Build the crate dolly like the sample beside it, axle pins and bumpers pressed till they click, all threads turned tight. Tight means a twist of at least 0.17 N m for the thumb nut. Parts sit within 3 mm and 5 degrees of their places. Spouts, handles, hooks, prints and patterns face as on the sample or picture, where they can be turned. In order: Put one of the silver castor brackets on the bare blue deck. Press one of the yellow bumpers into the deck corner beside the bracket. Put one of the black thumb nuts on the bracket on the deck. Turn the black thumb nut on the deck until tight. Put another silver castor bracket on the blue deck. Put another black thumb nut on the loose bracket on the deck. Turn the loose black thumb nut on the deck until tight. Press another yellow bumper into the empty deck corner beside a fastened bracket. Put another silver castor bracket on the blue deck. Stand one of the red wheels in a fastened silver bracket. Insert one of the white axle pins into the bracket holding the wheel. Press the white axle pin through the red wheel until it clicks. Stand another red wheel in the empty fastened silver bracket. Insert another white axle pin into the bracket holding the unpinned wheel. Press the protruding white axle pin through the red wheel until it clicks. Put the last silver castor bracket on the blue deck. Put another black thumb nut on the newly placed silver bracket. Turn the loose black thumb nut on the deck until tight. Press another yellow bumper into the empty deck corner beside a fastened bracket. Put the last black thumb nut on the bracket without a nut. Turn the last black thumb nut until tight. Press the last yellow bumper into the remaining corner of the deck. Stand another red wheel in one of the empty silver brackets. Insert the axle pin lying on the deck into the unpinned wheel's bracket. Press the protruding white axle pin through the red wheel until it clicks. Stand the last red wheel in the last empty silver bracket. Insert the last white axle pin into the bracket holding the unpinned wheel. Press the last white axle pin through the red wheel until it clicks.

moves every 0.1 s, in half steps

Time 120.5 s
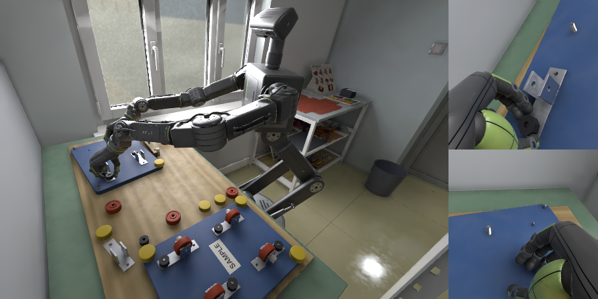C531 R384627453504587451401497486027t515526625i521567625m504568625r488565621l472570609e469585522 L402628401501600500599499516028t516475624i524432625m506432625r490458559l478459553e495564377

Rr497520504 L500502500500422500500l501500503
Rr497520504 L497500499498438501500r500499503l500500503
Rr497521504 L497500499498470501500r500500502l500500502
L498500501r500500502
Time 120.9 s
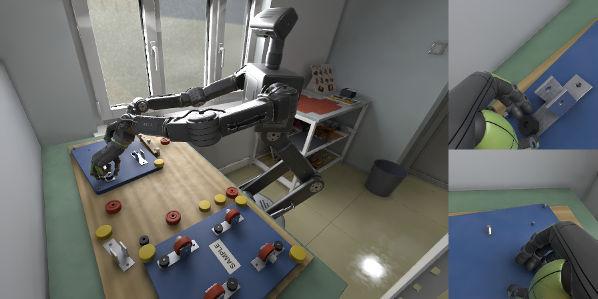C531 R384627453504587451401497486027t515526625i521567625m504568625r488566621l472570609e470585522 L402628401500600500584500554029t515475624i524431625m506432625r490459563l478460557e491564383

Rr497522504
Ll501500501
Lr500501501
Rr496522504
L496504500l500501501
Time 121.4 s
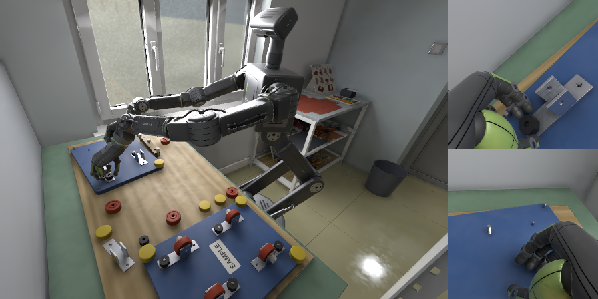C531 R384627453504587451401497486027t515526625i521567625m504568625r488566621l472570609e470585522 L402628401500600500584500555029t515475624i524431625m506432625r490460566l479460559e491564383

Rr496523504 L494504499
L496504500
Rr496523504
hold
Rr495524504
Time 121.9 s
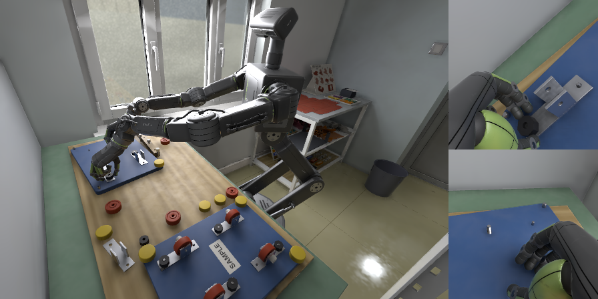C531 R384627453504587451401497486027t515526625i521567625m504568625r488566621l472570609e470585522 L401629401500600500584500555029t515475624i524431625m506432625r490460566l478461560e491564383

L498498501498498504500
L501494502491498512500
L502494492488500515500
Rr496525504 L499498472494500509500
